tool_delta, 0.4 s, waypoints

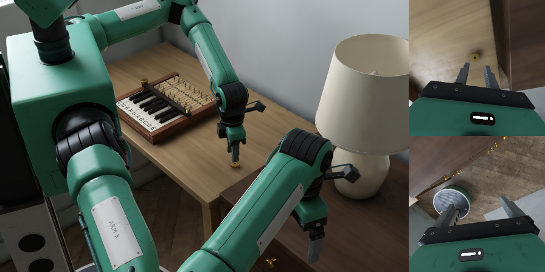R 142 766 665, 0 100 0, 33 0 -94, 110. L 34 980 1178, -1 100 0, 24 1 -97, 36. Base. Camera 1824, -3 61 79, 100 5 0

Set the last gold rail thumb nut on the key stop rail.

R500499500 L509492547499500498500 B500500500
